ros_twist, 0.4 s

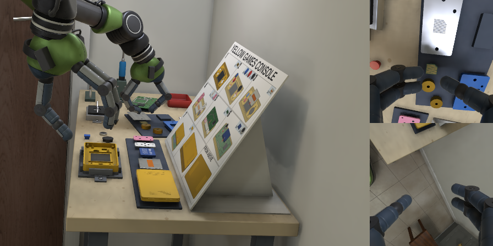R 455 -121 189, 44 10 -89, 90 -3 44, 59, tips 0 -38 145, 12 38 147, -12 38 147. L 369 554 40, 0 0 -100, 86 52 0, 22, tips 0 20 129, 12 -19 131, -12 -19 130. Base. Camera 761 -966 443, -17 95 -26, 97 20 9

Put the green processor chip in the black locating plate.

right_twist: {linear: {x: 0.000, y: 0.000, z: 0.000}, angular: {x: 0.00, y: 0.00, z: 0.00}}
right_gripper: {position: 0.059}
right_thumb: {thumb_x: 0.000, thumb_y: 0.000, thumb_z: 0.000}
right_index: {index_x: 0.000, index_y: 0.000, index_z: 0.000}
right_middle: {middle_x: 0.000, middle_y: 0.000, middle_z: 0.000}
left_twist: {linear: {x: 0.000, y: -0.001, z: -0.047}, angular: {x: 0.02, y: 0.00, z: -0.03}}
left_gripper: {position: 0.022}
left_thumb: {thumb_x: 0.000, thumb_y: 0.000, thumb_z: 0.000}
left_index: {index_x: 0.000, index_y: 0.000, index_z: 0.000}
left_middle: {middle_x: 0.000, middle_y: 0.000, middle_z: 0.000}
cmd_vel: {linear: {x: 0.000, y: 0.000}, angular: {z: 0.000}}
